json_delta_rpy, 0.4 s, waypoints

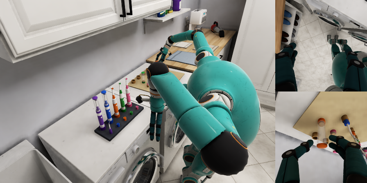R 416 -680 106, 50 29 -82, -52 85 -2, 41, tips 0 -30 146, 12 29 147, -12 29 146. L 246 312 277, 0 1 -100, 0 -100 -1, 126, tips 0 75 145, 12 -74 147, -12 -74 147. Base. Camera 161 804 772, 26 -79 -55, -96 -26 -7

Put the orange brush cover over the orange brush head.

{"right": {"position": {"x": 0.0, "y": -0.3, "z": -7.5}, "rotation": {"roll": -0.7, "pitch": -0.2, "yaw": 0.0}, "thumb": {"thumb_x": 0.0, "thumb_y": 0.8, "thumb_z": 0.0}, "index": {"index_x": 0.0, "index_y": -0.7, "index_z": -0.1}, "middle": {"middle_x": 0.0, "middle_y": -0.7, "middle_z": -0.1}}, "left": {"position": {"x": -0.2, "y": 0.3, "z": 0.1}}, "base": {"forward": 0.1, "left": 0.1, "turn_left": 0.0}}
